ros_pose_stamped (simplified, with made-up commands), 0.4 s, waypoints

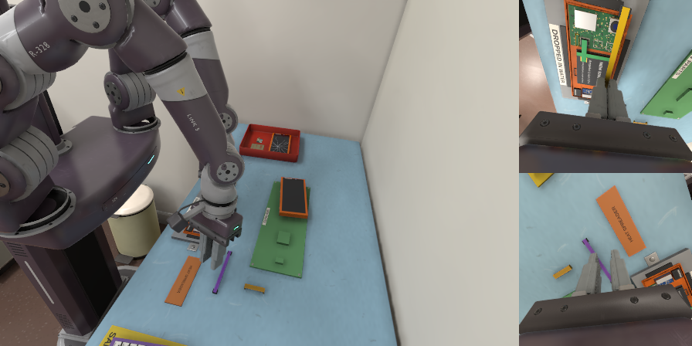R 376 -148 55, -8 -17 -98, -90 44 0, 20. L 345 20 56, -2 -25 -97, 100 -7 0, 6. Base. Camera 494 -506 540, -7 82 -57, 99 13 7
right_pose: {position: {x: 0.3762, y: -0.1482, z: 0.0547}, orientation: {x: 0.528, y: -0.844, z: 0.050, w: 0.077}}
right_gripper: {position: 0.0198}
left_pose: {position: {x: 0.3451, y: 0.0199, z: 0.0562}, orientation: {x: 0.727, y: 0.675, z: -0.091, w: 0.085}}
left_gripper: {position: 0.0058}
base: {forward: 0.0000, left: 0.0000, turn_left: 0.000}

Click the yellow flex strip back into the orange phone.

right_pose: {position: {x: 0.3942, y: -0.1788, z: 0.0319}, orientation: {x: 0.671, y: -0.730, z: 0.088, w: 0.089}}
left_pose: {position: {x: 0.3205, y: -0.0239, z: 0.0447}, orientation: {x: 0.726, y: 0.675, z: -0.095, w: 0.087}}
left_gripper: {position: 0.0000}
base: {forward: -0.0002, left: -0.0002, turn_left: 0.000}
